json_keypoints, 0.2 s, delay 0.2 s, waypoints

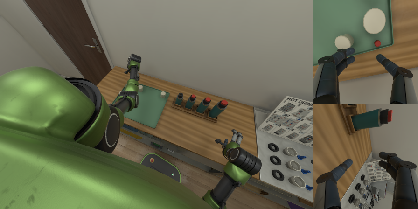R 462 -256 192, 89 -8 -46, 46 -4 89, 62, tips 0 -40 146, 12 39 147, -12 39 147. L 628 597 112, -1 -1 -100, 23 97 -1, 51, tips 0 34 145, 12 -34 147, -12 -33 147. Base. Head 31 58. Camera 93 37 820, 46 27 -85, 51 -86 0
{"right": {"points": [355.4, -246.4, 247.1, 443.0, -254.4, 155.7, 480.4, -258.1, 228.7], "thumb": [0.0, -40.3, 145.5], "index": [11.5, 38.9, 146.7], "middle": [-11.5, 38.6, 146.6]}, "left": {"points": [629.0, 597.9, 232.2, 636.1, 631.0, 111.8, 620.2, 562.3, 112.6], "thumb": [0.0, 34.3, 145.3], "index": [11.5, -33.6, 147.0], "middle": [-11.5, -33.0, 146.5]}, "base": [0.0, 0.0, 0.000], "head": [0.533, 1.005]}

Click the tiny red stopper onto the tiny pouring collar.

{"right": {"points": [355.5, -246.9, 246.9, 443.0, -255.1, 155.3, 480.6, -258.7, 228.7], "thumb": [0.0, -39.9, 146.0], "index": [11.5, 39.9, 146.7], "middle": [-11.5, 39.0, 146.6]}, "left": {"points": [626.8, 644.0, 199.4, 634.9, 678.1, 79.4, 619.7, 609.7, 79.4], "thumb": [0.0, 34.0, 145.4], "index": [11.5, -33.9, 147.0], "middle": [-11.5, -33.0, 146.4]}, "base": [0.0, 0.0, -0.001], "head": [0.531, 1.005]}
